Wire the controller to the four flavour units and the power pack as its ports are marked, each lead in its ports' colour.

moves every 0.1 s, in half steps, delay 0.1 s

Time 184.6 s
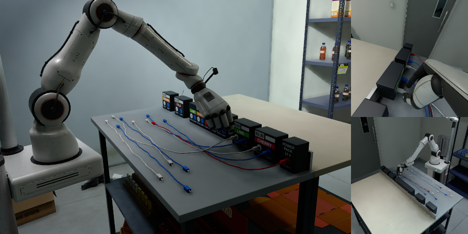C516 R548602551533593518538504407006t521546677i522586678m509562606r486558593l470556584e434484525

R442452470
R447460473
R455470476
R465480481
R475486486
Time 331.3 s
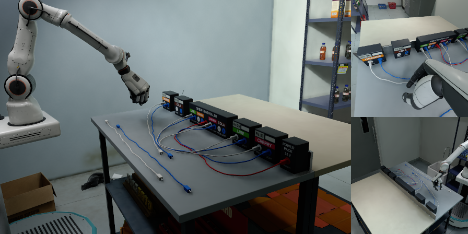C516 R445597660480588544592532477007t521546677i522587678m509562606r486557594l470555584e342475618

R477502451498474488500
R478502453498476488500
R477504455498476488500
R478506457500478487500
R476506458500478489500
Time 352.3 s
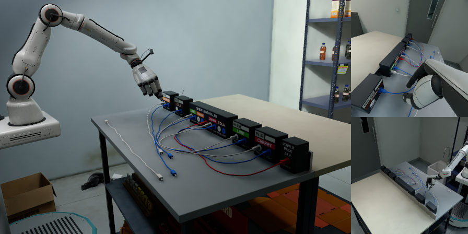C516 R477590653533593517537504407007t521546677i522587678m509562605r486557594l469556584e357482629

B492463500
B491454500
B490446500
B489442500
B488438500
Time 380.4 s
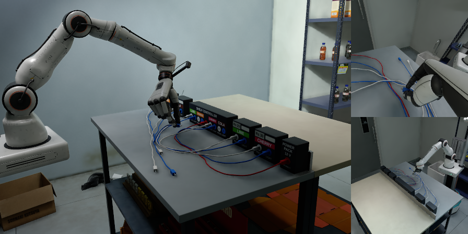C516 R498598566534593484450504414000t521553676i523582678m509564589r486561580l469560572e405494565

R511498553500464500500t501510497i501491497
R513500551501464497500t501508498i501492498
R513502551502464499500t502510497i502491497
R513504553502464499500t502511497i502490497
R516506554501464497500t502512496i502489496
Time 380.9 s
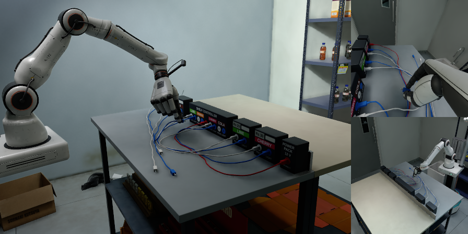C516 R502598581537593497482504402000t521553676i523582678m509564589r486561580l469560572e401492569

R518508553499464498500
R519512557500464500500
R524516557502464499500
R528522558502464499500
R530526557502466499500
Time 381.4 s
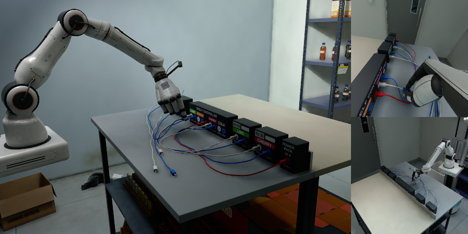C516 R508603599536593511519504402000t522553676i523582678m509564589r486561580l469560572e400494573

R531530548502472499500
R530532534501480497500
R522526519
R517518511
R508508504502500499500
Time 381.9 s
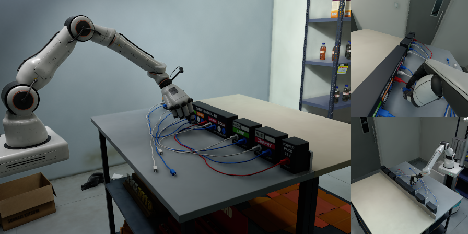C516 R516611611533593517537504407000t522553676i523582678m509564589r486561580l469560572e405500577

Rt501507498i500493498
R499498496t501504499i500496499
Rm500500501r500500501l501499501
R502498499m500500502r500500502
R508496505500504500500r500499502l501499502
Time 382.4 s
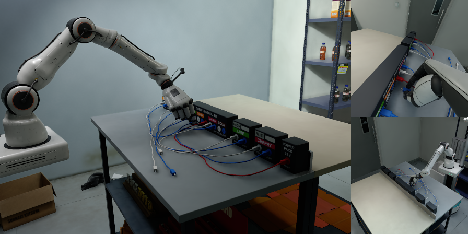C516 R517612611533593518538504407000t522552676i523583678m509564589r486561580l469560573e405500577

R517496511500506500500
R520498514500508500500
R519498512500508500500t501506498i500494498
R514498510
R511498507t501507498i501493498r499501499l500500499
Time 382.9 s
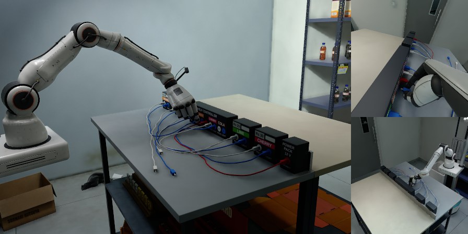C516 R522611614534593515532504405000t522552676i522583678m509564591r486560582l469559574e409506580

R508496504501500497500t501505499i501495499m500500499
R505498502i501496499m499500500
R504498500m500500501l501500500
R504498500r500500501l501500501
Rt502506498i501494498
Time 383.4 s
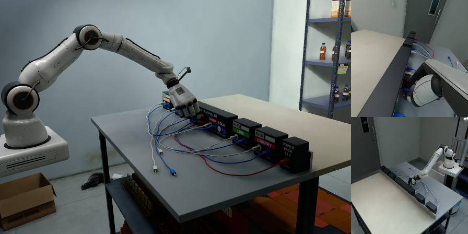C516 R524611615535593516532504405000t521553676i523583678m509564591r485560581l469559574e410508581

Rt502507498i501492497m500500499r500500499l500500499
Rt503508498i501491497
Rt503509497i501490497m500500498r500501498
Rt503512496i502487496
Rt504517494i503483494
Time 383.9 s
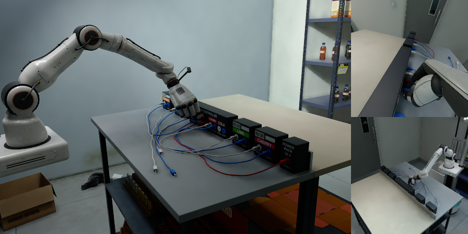C516 R524611615535593516532504405000t521553676i522582678m509564590r486561580l469559573e410508581

R503500501
R503500503i503483494r500500499
R504500505l501501499
R507502506
R509502507
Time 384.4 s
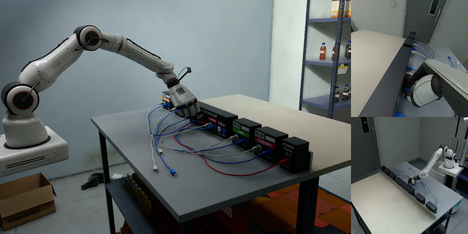C516 R524611615535593515532504405000t521554676i523582678m510564590r486561580l469559572e411509581

R507502508
R508504510t503516495
R509502507
R510498505
R512500504
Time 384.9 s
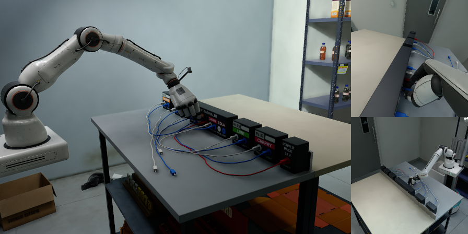C516 R524611616535593515531504405000t519555675i522583678m510564590r486561579l469560572e411509581

R510504505
R509508507
R511508511
R510504509
hold
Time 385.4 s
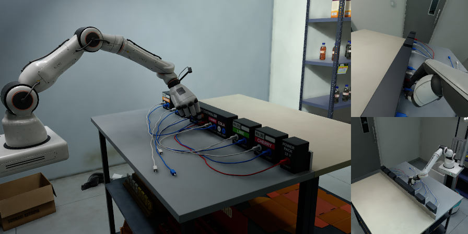C516 R524612616534593515531504405000t518556675i522584678m510564590r486561579l469560572e411510582

R511502507
R509502507
hold
hold
R503500501t504511497i502486496
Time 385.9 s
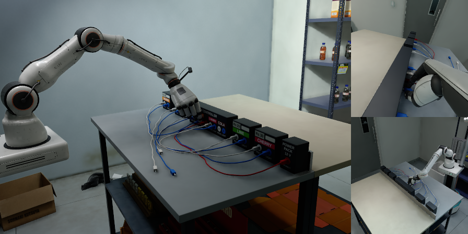C516 R525611616535593515531504405000t518556675i522584678m510564590r486561579l469560572e411510582

R499498498t501504499i501495499
R499498498t499500500i500501500
R499500496t500499500i500501500
R491500493500496500500t500499500i500501500
R482500487500494500500
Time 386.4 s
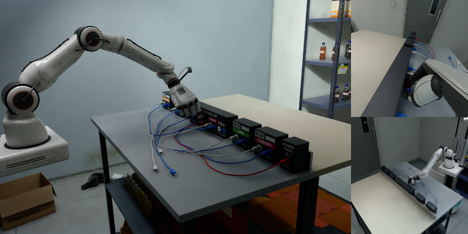C516 R525611616535592516532504405000t518554676i522586678m510564590r486561579l469560572e411509581

R478500482500492500500
R479504484501492502500t500500499i500500499
R483510489
R489516493t500499500m500500501r500500501l500500501
R495512498t501496501i499499501m500499507r500499502l500499502
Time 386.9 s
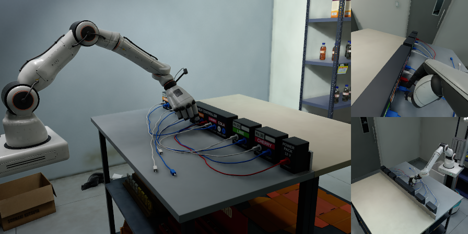C516 R520613613533593518537505407000t518553675i523585677m510564590r486561579l469560572e408503578

Rt502495501i499500501m500499506r500497509l501497507
Rt503496501m499499511r500498506l502495507
Rr500496506l501498507
Rt501502501i500496500m499500509r500499507l501499507
Rt501504501i501494500
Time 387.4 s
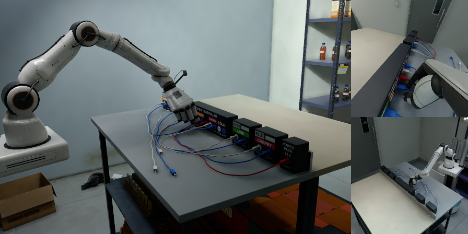C516 R520615613533593518537504407004t521548676i522585678m509562601r486558587l470555580e408504579

Rt501505500i501494500
Rt500506500i501494500r500500502
Rt500506500i501494500
Ri501494500
Rt500505498i501493498l500500499
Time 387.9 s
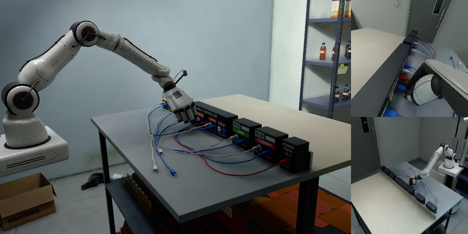C516 R519615613533593518537504407000t521554677i523579679m508562606r486557594l470555585e408504579

Rt501513496i502485495m500500496r500501497l500501497
Rt502521493i504478492r500500496l501500496
Rt502522493i504477492m500500495r500500496l501501496
Rm500500495r500500496l501501496
Rr500500496l501501496
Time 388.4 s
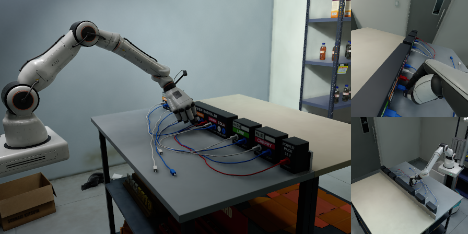C516 R519615612533593518537504407000t522556677i525577679m509562601r486557590l470556581e408504579

Rt502522492i503477491m501500496r500500496
Rm501500496r500501496l500501497
Rm500500496r499501496l500501497
Rm500500496r499501496l500501497
R503496501m500500496r499501496l500501497
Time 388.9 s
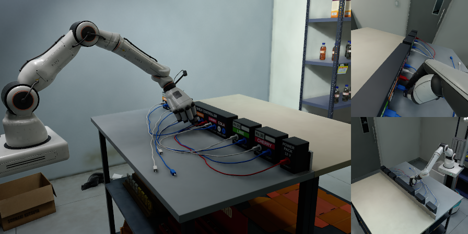C516 R519615612533593518537504407000t522556677i525576679m509562595r486558584l470558576e408504579

R503492501
R505490502m500501497r500502498l500501498
R508488505
R510488509
R511488511501498497500i502476491m500501499r499502499
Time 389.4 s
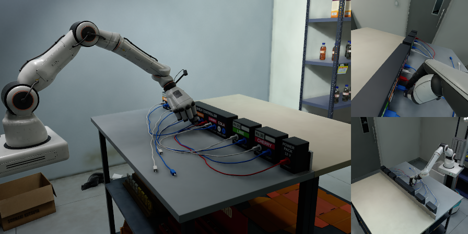C516 R520614612532593517536504407000t521557677i525577680m509563589r486559580l469559572e408504579

R513490512
R516490513
R514490514
R512490515
R511492511
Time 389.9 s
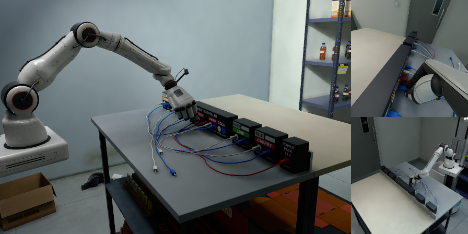C516 R521613614533593517536504407000t519558676i523579680m509564589r485561579l469559572e409505579

R514490508
R515492507
R518494508
R517494511
R518494513
